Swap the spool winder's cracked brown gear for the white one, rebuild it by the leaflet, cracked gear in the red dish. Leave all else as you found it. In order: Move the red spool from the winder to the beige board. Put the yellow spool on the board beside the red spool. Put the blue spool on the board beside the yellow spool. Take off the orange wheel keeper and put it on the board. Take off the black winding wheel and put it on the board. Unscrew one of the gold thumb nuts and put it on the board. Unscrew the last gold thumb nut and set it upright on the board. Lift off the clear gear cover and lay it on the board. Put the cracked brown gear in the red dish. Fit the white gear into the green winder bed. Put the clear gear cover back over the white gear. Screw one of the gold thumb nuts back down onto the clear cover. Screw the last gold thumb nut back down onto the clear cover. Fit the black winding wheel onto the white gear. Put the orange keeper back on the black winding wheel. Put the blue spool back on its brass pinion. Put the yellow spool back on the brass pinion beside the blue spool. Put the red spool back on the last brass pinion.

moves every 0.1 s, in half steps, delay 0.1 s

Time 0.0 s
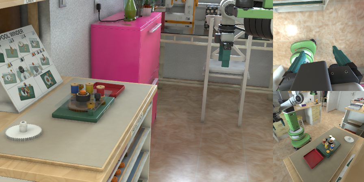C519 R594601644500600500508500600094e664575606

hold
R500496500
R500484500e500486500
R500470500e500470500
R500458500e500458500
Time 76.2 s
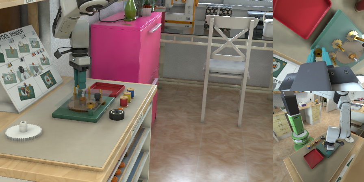C519 R446625623500600500572500431025e466526553

R501498502500388500500
R501498502500386500500e502506499
R500498500500386500500
R498498501500388500500e500502500
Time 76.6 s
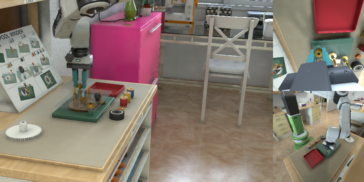C519 R446625623500600500598500518025e467528552

R498498501500388500500
R498498501500388500500
R498498501500386500500e502506499
R498498501500386500500
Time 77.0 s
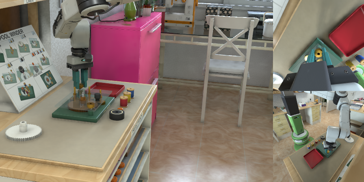C519 R447625623500600500561500579025e467529552

R498498501500388500500
R498498501500388500500e503510498
R498498501500386500500
R498498501500386500500e503510498
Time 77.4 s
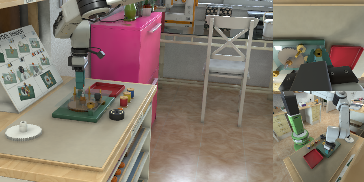C519 R447625623500600500482500598025e468532551

R498498501500388500500e502506499
R498498501500388500500
R500498500500388500500e504512495
R500498500500386500500
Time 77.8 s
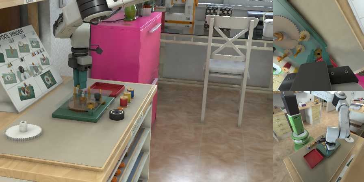C519 R446625623500600500410500544025e469534550

R500498500500394500510e506512494
R500498500500434500509
R500498500500476500500
hold
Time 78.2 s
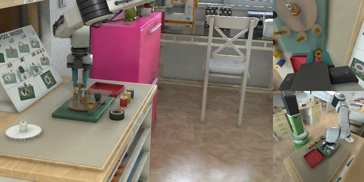C519 R446625623500600500400500505034e469536550

hold
hold
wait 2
R500500500500544500500
R500500500500586500500e495486503
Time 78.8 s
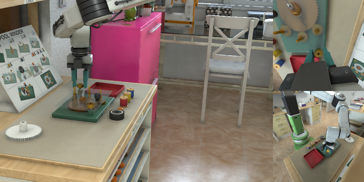C519 R446625623500600500404500527034e469536550

R500500500500604500500
R500498500500606500500e495486503
R500498500500606500500
R500498500500606500500e494484506
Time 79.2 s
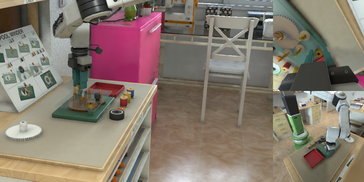C519 R446625623500600500442500582034e468533550

R502500499500606500500
R500500500500604500500
R502500499499604498500e496490505
R500498500500606500500
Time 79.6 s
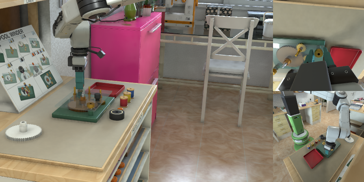C519 R446625623500600500516500599034e467531551

R500498500500606500500e496488505
R500500500500606500500
R500500500500606500500e497492507
R500500500500606500500
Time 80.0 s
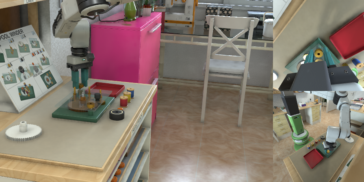C519 R446625623500600500582500558034e467529552

R500498500500606500500e498492504
R500500500500604500500
R500498500500604500500e496488505
R500500500500606500500
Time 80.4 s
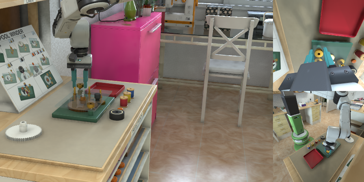C519 R446625623500600500599500484034e466527553

R500498500500606500500
R500500500500598500500e500496500
R500500500500562500500
R501500502500524500500
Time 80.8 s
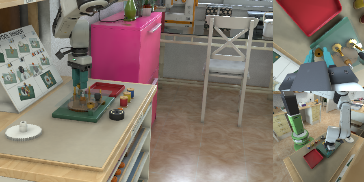C519 R446625623500600500568500427034e466526554

hold
R500498500500500500466
hold
hold
hold
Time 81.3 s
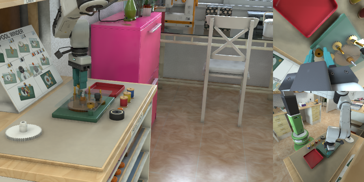C519 R446625623500600499567499425027e466526554

hold
hold
R500500500501492502500
R500500500501454502500e501500497
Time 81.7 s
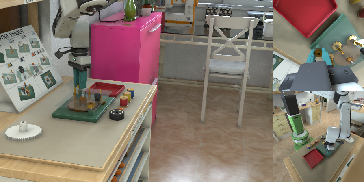C519 R446625623500600500568500427025e466526553

R500500500500414500500
R500500500500396500500e501502497
R500500500500394500500
R500500500500392500500
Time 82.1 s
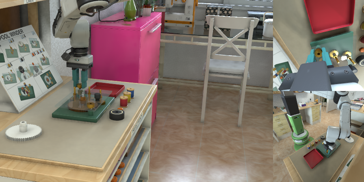C519 R446625623500600500600500498025e466527553

R500500500500392500500e502506499
R500500500500392500500
R500500500500392500500e502506499
R500500500500392500500
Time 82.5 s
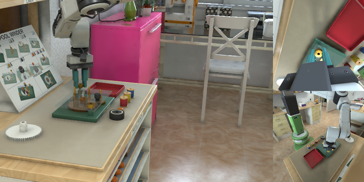C519 R446625623500600500577500563025e467529552

R500500500500392500500e502508499
R500500500500392500500
R500500500500392500500e502508499
R500500500500392500500
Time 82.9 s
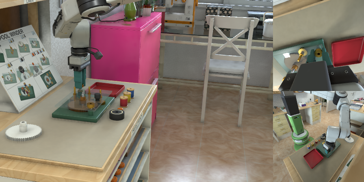C519 R446625623500600500508500600025e467530551

R500500500500392500500e503512498
R500500500500392500500
R500500500500392500500e503510498
R500498500499392498500
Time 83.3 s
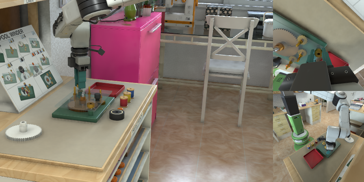C519 R446625623500600500427500568025e468533550

R500496500499398498500e503510498
R500494500500436500500
R500492500500476500500
hold
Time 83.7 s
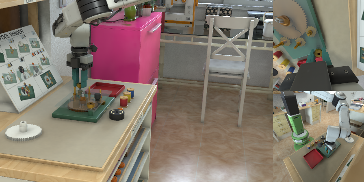C519 R446624623500600500407500535025e469534550

hold
hold
R500492500
R507484503500506500500
R534482516500530500500
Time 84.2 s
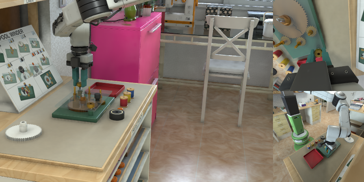C519 R446623623500600500407500536025e469533549

R566484531500558500500e491480515
R585488540500578500500e489478526
R594494542500584500500e490486535
R597498542499584498500e491492541
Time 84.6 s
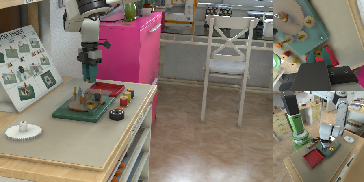C519 R461620630500600500432500573025e467530554

R596498545499586498500e492494553
R595504543500586500500e493496559
R595510543500584500500e496502564
R592522543500582500500e501510571
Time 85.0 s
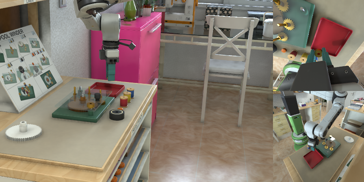C519 R481621639500600500489500599025e465529567

R585536540500576500500e506518575
R567552530499558498500e510526563
R544560519500540500500
R523546509500520500500
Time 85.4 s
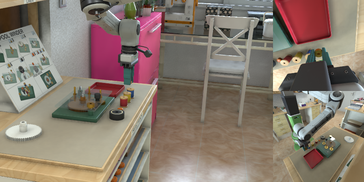C519 R497630646500600499538501592025e467535581

R508524505502506499500
R501508502
R499502498500500500500
hold
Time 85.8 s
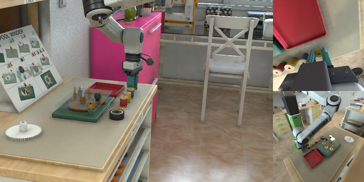C519 R499635647500600500544500590025e468537581

hold
R500508500
R500516500
R500514500
R500508500500500500510
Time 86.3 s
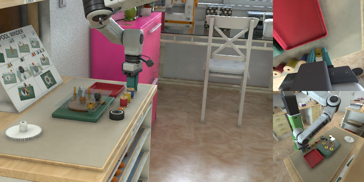C519 R499637647500600500544500590025e469539581

hold
hold
hold
hold
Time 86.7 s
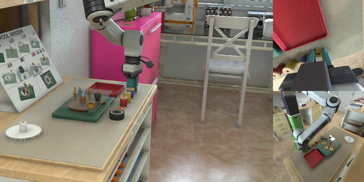C519 R499638647500600500544500590032e469539582

hold
hold
hold
Re503510493
Re509532477
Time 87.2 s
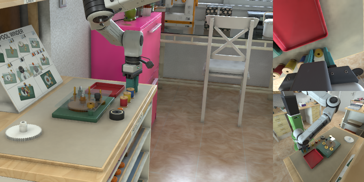C519 R499638647500600500544500590035e469540581

Re518552465
Re523560461
Re528562465
Re531560468
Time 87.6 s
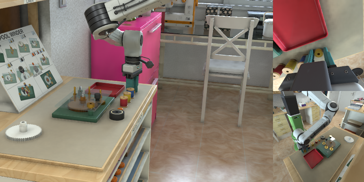C519 R499638647500600500544500590035e474552573

Re535560470
Re537560473
R500494500e532546479
R500476500e512516490
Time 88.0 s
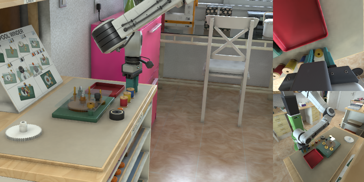C519 R499637647500600500544500590035e481564568

R500452500
R503424501
R500404500500502500500
R498396494500508500500e471454500
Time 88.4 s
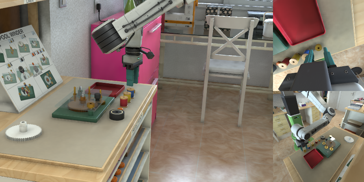C519 R499622647500600500544500590035e478559567

R491410479500524500500e468446487
R478446452500558500500e472444456
R466480429500586500500e485456426
R462494420499600498500
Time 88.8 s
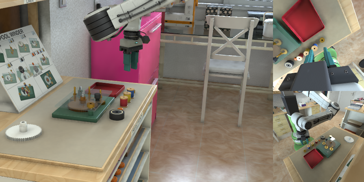C519 R495610638500600501575500566035e473549558

R461498418499602498500
R461500418500604500500
R463500417500604500500
R463500417500604500500e505432423
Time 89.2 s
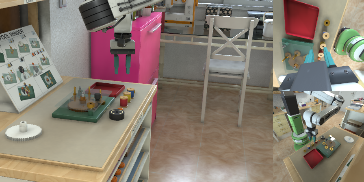C519 R486609618500600500599500486035e472537540

R461500418500602500500e508428428
R461498418500600500500
R463498421500598500500
R467500426500594500500
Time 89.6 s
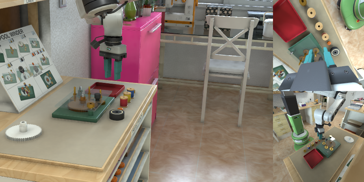C519 R477609601500600500564500423035e476523525

R467500431500590500500e531474444
R467498431500586500500e546506435
R469498430500586500500e551516436
R469500430500588500500e548510445
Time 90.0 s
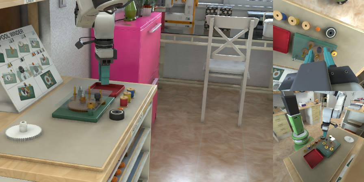C519 R471609586500600500505500400035e484521511

R467500431500588500500e548512450
R468504432501584502500e546506453
R476526444501572502500e526494474
R482552457498554501500e506496494
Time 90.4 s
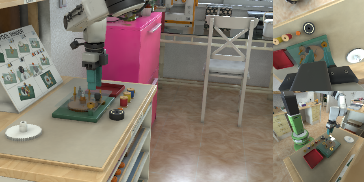C519 R464613573500600500450500413035e493522502

R489550476498530501500
R496532493500512500500
R500516500
hold
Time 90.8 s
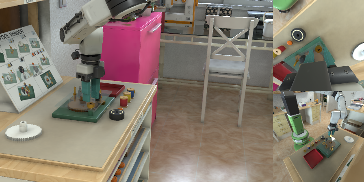C519 R463620571500600500442500418035e493524503

R500502500
hold
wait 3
R498518501
R498536501
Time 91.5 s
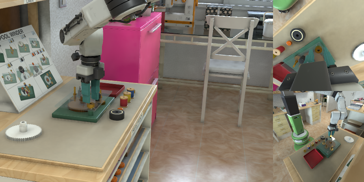C519 R463620571500600500443500418035e493525503

R499532503
R500514500
R500504500
hold
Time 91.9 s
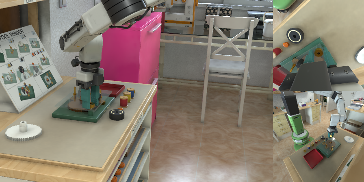C519 R463626571500600500443500418035e492528504

hold
R500498500500498500465
hold
R500500500500500500500
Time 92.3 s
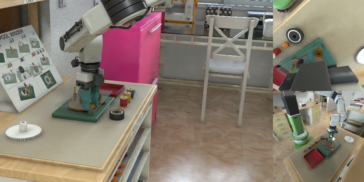C519 R463626571500600500443500418035e493528504

hold
hold
hold
hold
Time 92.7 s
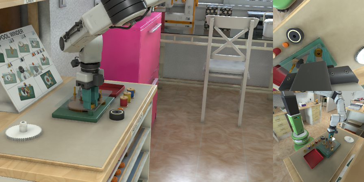C519 R463626571500600500443500418025e493528504

hold
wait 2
R500498500500454500500
R500498500500408500500
R500498500500390500500
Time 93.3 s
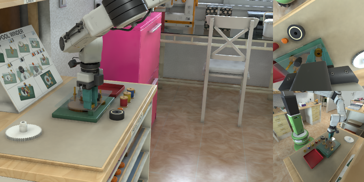C519 R463626571500600500473500404025e495532503

R500498500500388500500
R501498502500388500500e523536495
R501498502500388500500
R501498502500388500500
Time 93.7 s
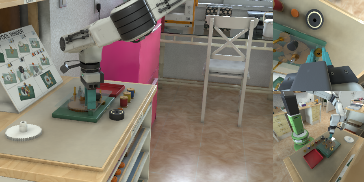C519 R463626571500600500553500415025e500540502

R501498502500388500500
R501498502500388500500
R499498503500388500500
R499498503500388500500
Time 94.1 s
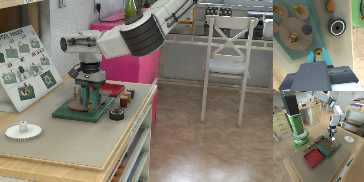C519 R463626570500600500598500482025e507550502

R499498503500388500500e526546511
R498498504500388500500
R498498504500388500500
R498498504500388500500
